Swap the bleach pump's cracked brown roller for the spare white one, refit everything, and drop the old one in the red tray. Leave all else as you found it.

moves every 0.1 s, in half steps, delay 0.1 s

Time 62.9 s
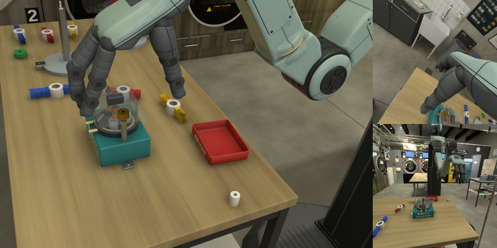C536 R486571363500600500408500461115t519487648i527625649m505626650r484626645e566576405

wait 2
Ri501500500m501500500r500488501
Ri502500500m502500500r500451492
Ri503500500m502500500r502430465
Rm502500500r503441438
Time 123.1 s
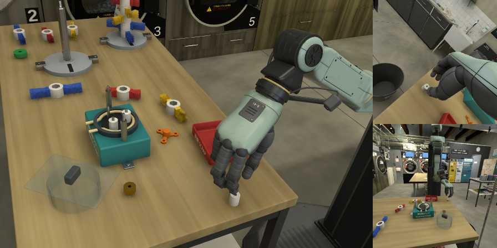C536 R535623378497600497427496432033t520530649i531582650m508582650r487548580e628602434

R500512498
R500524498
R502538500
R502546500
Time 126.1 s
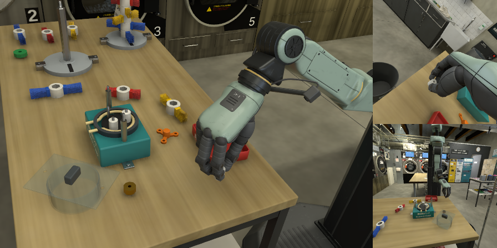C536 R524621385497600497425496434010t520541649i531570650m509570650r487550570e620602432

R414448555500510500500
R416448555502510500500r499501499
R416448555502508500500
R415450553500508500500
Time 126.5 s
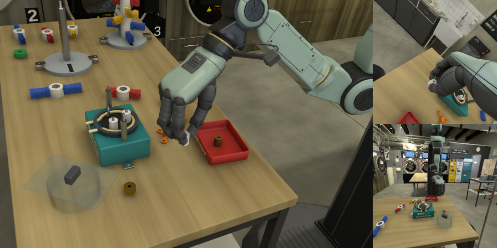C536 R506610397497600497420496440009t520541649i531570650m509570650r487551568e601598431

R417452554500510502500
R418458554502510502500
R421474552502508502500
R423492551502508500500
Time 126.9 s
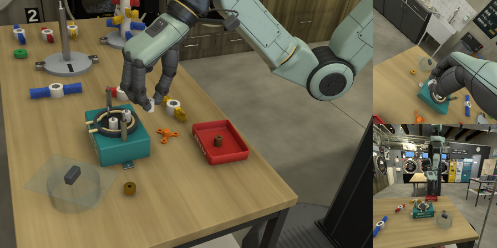C536 R487599409497600497416496446009t520541649i531570650m509570650r486551567e583591433

R425514549500510500500
R428528545500508502500
R443540538502506502500
R459542526502506502500
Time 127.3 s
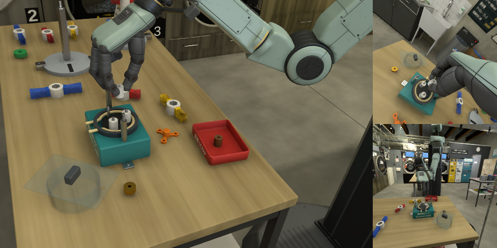C536 R470601420497600497413497451009t520541649i531570650m509570650r486551567e572585437

R480536513
R493526503
R500516500
R500506498500500502500
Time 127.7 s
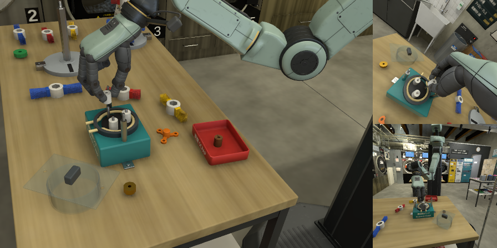C536 R464609424497600498412496453009t520541649i531570650m509570650r486551567e570584438

hold
hold
hold
R504504503
R504508503
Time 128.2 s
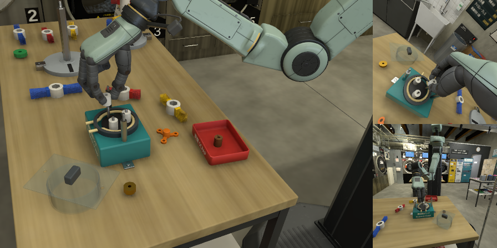C536 R464609424496600498412496453009t520541649i531570650m509570650r486551567e571584438

R502508502
R500506500
R500506500
R502506500t502510497
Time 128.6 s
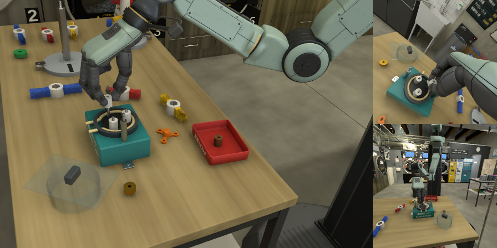C536 R465611424496600498412496453009t520541649i531570650m509570650r486551567e572585438

R502506500
R500506500
hold
hold
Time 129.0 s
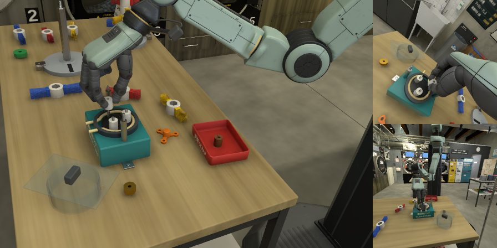C536 R465612424496600498412496453009t520541649i531570650m509570650r486551567e572585438

hold
R500508500
R500516500
R500524500
R500528500
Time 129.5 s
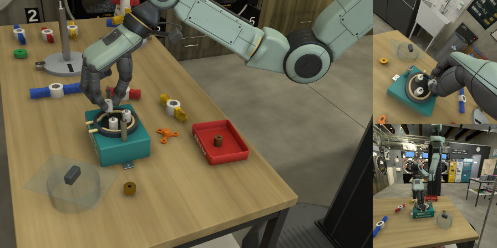C536 R465614424496600498412496453009t520541649i531570650m509570650r486551567e573585438

R500524500
R500518500
hold
hold
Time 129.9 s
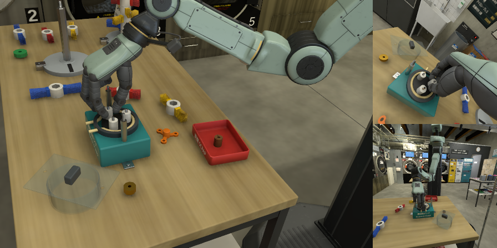C536 R465619424496600498412496453009t521541649i531570650m509570650r486551567e574586438

hold
Rt501508498i499496499m499496499
Rt500503499i500499499m500499499
Rt500499500i500501500m500501500
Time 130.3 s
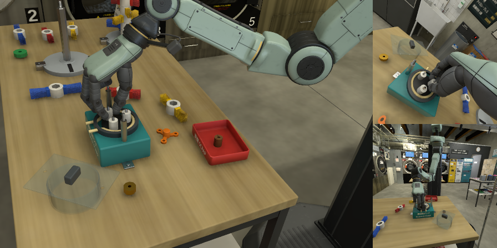C536 R465620424496600498412496453010t521541649i531570650m508570650r486551567e574586438

hold
Rt500499500i500501500m500501500
Rt500499500i500501500m500501500
Rt500497500i500503500m500503500
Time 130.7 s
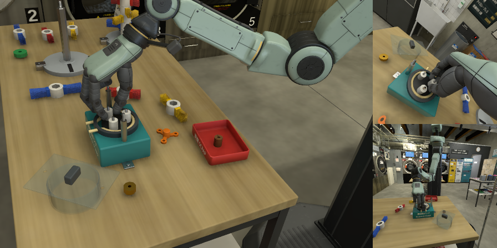C536 R465620424496600498412496453013t520539649i532572650m508571650r486551567e574586438

Rt500494500i500507500m500508500r500499503
Rt500491500i499509500m500510500r501497507
Rt499494500r501497508
Rr501499507
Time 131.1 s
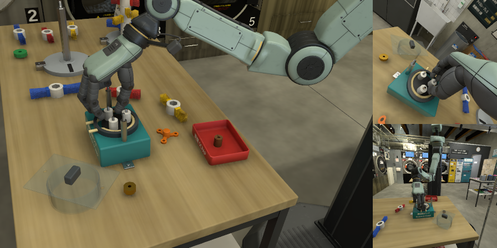C536 R465620424496600498412496453029t520532649i531580650m509580650r486549572e574586438

Rr500500505
R500498500r500500504
R500488500
R502474500
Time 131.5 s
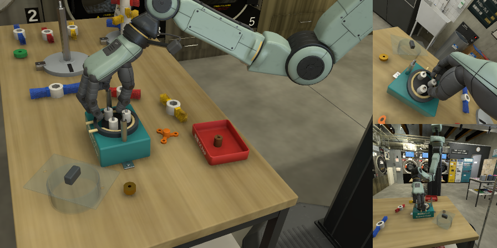C536 R465619424496600498412496453032t519531649i531581650m509582650r487548579e574586438

R504454499500502500500
R506440499500506500500
R516440501500518500500
R528450504500530500500
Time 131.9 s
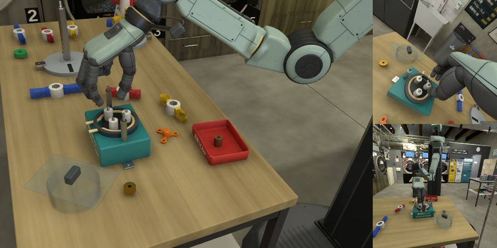C536 R466609424496600498410495457032t519531649i531581650m509582650r487548580e573585438

R534460505500534500500
R534470503500534498500
R534488501500536498500
R538506504500540498500
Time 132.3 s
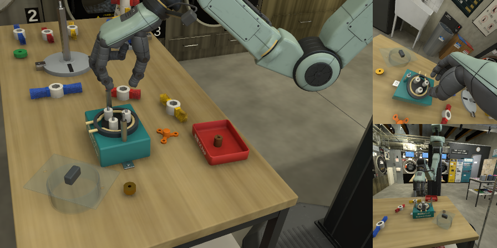C536 R473600425495600499402495481032t519531649i531581650m509582650r487548580e577588436

R546520505500548498500
R552530506500554498500
R556538505502558500500
R554546505502558500500
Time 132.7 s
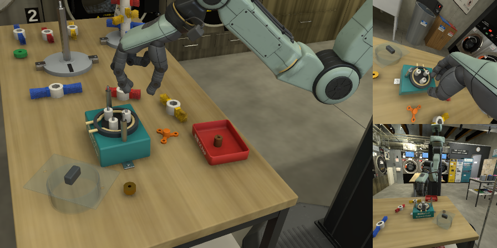C536 R483605427495600500402495519032t519531649i531581650m509582650r487548580e588594432

R552556506500554498500
R548562506500550498500
R538558504502540498500
R530548503502530498500
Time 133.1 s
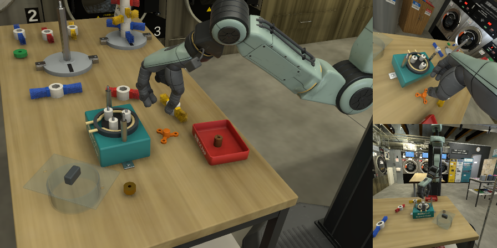C536 R494617428496600502417495556032t519531649i531581650m509582650r487548580e600598429

R520534503500520498500
R510520502500512500500
R504510501500506500500
R502504500
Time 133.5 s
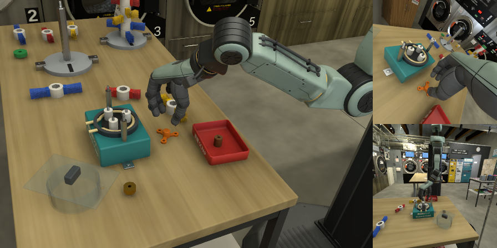C536 R498624429496600503426495567032t519531649i531581650m509582650r487548580e604599429

hold
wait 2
R500512500
R500524500
R502538502
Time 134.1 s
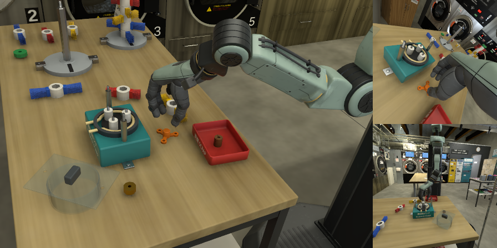C536 R498625429497600503426495567032t519531649i531581650m509582650r487548580e604599429

R502546502
R500540502500498500500
R500526500
R500512500
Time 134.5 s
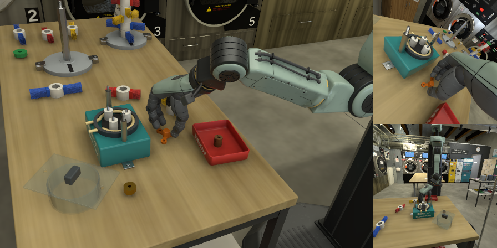C536 R498634429497600503426496567032t519531649i531581650m509582650r487548580e607600429

hold
hold
Rt500502500i500498500m500497500
Rt500506500i500495500m500494500
Ri500495500
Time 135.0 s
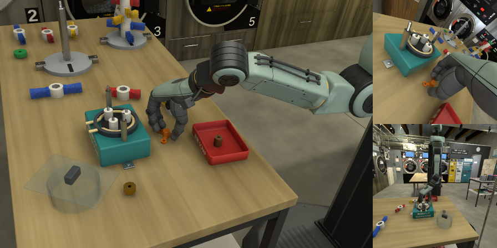C536 R498635429497600503426496567030t519532649i531580650m509581650r487548580e607600429

Rt500505500i500495500m500494500
Rt500505500i500495500m500494500
Rt500504500i500495500m500494500
Rt500505500i500494500m500494500
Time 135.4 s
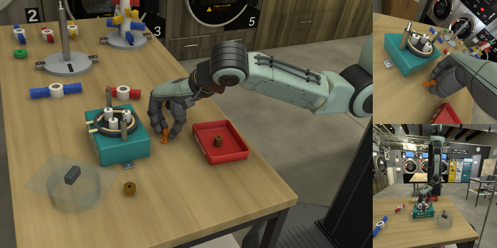C536 R498635429497600503426496567016t520539649i531574650m509573650r487548580e607600429

Rt500505500i500494500m500494500
Rt500500499i500494500m500499499
Rt500503499i500498499m499497498
Rt500508498i499498499m499496498r500500499
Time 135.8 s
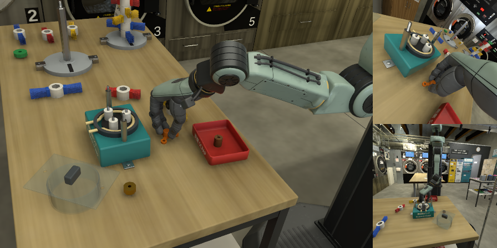C536 R498635429497600503426496567011t520539649i531568651m509570651r487548580e607600429

Rt501511498m500495499r500500496
R500498500i499497499
R500486500t501508498m500495498r500500496
R498468500r500500497
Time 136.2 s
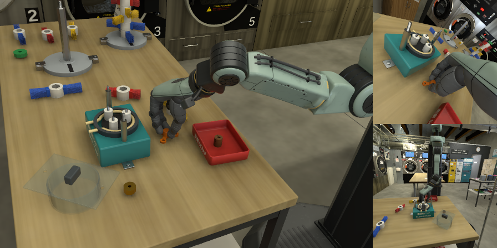C536 R498635429497600503426496567009t520541649i531569650m509569651r487548576e607600429

R488444496r500500497
R477426492500498500500r500500497
R463414488500496500500t500509497r500501497
R454412487500494498500
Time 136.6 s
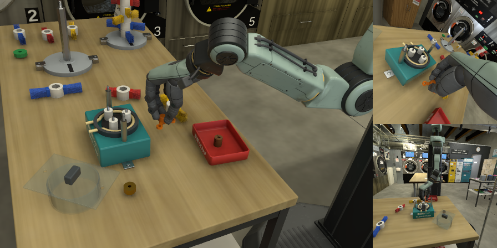C536 R495621428496600503425495566009t520541649i531569650m508569651r487548572e602598428

R450426486500494498500t500508498r500501497
R450446486500494500500
R440468482500492500500
R429484478500492500500r500502499
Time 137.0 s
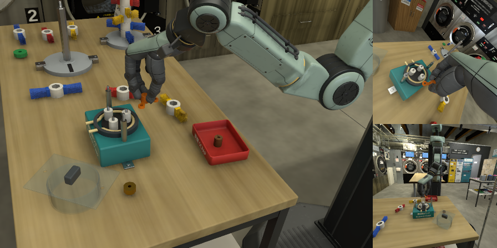C536 R484607425497600503422496562009t520541649i531569650m508569651r487550569e587593425

R432498481500492500500
R444510485500494502500t500510497
R467520491500496502500t500511496i499495498m499494497
R488522496
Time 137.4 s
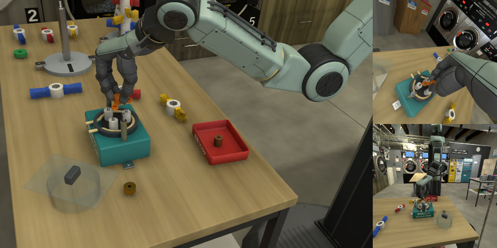C536 R470607421497600503419496558009t520541649i531569650m508569651r487551568e576587422

R498516498r499500499
Rt500508498i500497499m500496498
hold
hold
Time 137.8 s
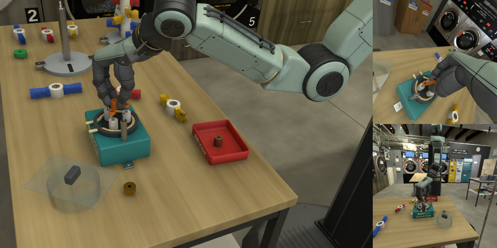C536 R469610420497600503418496558009t520541649i531568650m508569650r486551567e576587422

Rr500500501
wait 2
R500504500500494500500
R500508500500488500500
R502508500
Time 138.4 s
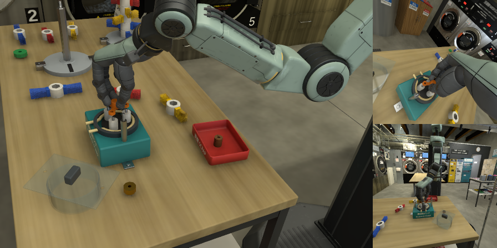C536 R469610420497600503417496556009t520541649i531568650m508569650r486551568e576587423

R502506500500496500500
R500506500
R500506500
R500508500
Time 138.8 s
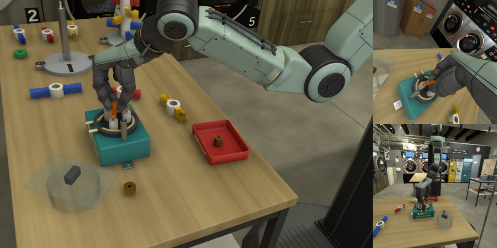C536 R469612420497600503415496552009t520541649i531568650m508569650r486551568e578588423

R500508500
hold
hold
hold
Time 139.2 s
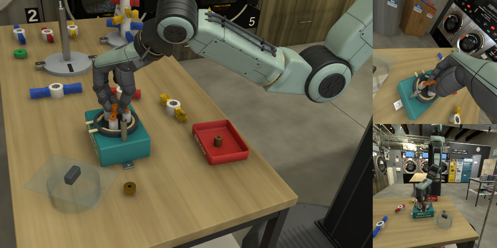C536 R469613420497600503415496553009t520541649i531568650m508569650r486551568e578588424

R500504500
R500508500
hold
R500502500
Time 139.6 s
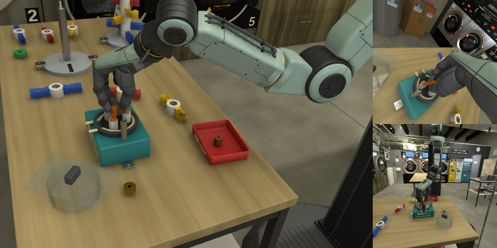C536 R469614420497600503415496553009t520541649i531568650m508569650r486551568e578588424

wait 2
Rt500504499i499498499m500498499
Rt500499500i500499500m500499500
Ri500501500m500501500
hold
Rt500499500i500502500m500501500
Ri500502500m500502500
